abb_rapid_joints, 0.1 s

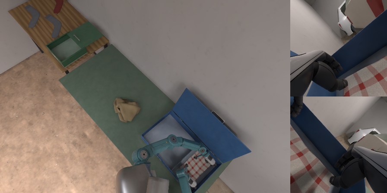R joints 68 -3 -98 82 32 -115 136, 445 -19 60, 9 -11 -99, 62 -77 14, 27, tips 15 26 124, 21 68 125, 4 68 125. L joints 67 19 -76 43 113 -32 -57, 655 97 60, 17 -22 -96, -60 75 -28, 26, tips 15 -26 125, 21 -68 126, 4 -67 125. Torso joints 342. Base. Camera -6 84 1827, 12 39 -91, 98 -21 4
T_ROB_R: MoveAbsJ [67.6,-2.7,-97.8,81.9,32.3,-114.9,135.7], vmax, fine, tool0;
T_ROB_R: g_MoveTo 26.6;
T_ROB_R: Set_thumb [14.9,26.2,124.1];
T_ROB_R: Set_index [20.9,67.8,125.0];
T_ROB_R: Set_middle [4.4,67.8,124.9];
T_ROB_L: MoveAbsJ [67.2,18.6,-75.5,42.9,112.6,-31.6,-57.2], vmax, fine, tool0;
T_ROB_L: g_MoveTo 26.1;
T_ROB_L: Set_thumb [15.5,-26.4,124.6];
T_ROB_L: Set_index [21.2,-67.6,125.5];
T_ROB_L: Set_middle [4.0,-67.3,125.1];
Set_torso [341.6];
Set_base [0.0,0.0,0.0];

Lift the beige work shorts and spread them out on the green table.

T_ROB_R: MoveAbsJ [68.3,-2.5,-97.7,82.6,33.2,-115.1,135.7], vmax, fine, tool0;
T_ROB_R: g_MoveTo 26.4;
T_ROB_R: Set_thumb [14.9,26.4,124.2];
T_ROB_R: Set_index [21.0,67.7,125.0];
T_ROB_R: Set_middle [4.4,68.6,125.1];
T_ROB_L: MoveAbsJ [67.9,19.2,-76.4,44.1,112.0,-31.5,-55.5], vmax, fine, tool0;
T_ROB_L: g_MoveTo 25.8;
T_ROB_L: Set_thumb [15.6,-26.2,124.4];
T_ROB_L: Set_index [21.3,-67.8,125.1];
T_ROB_L: Set_middle [4.0,-67.4,125.4];
Set_base [-0.1,0.1,0.0];
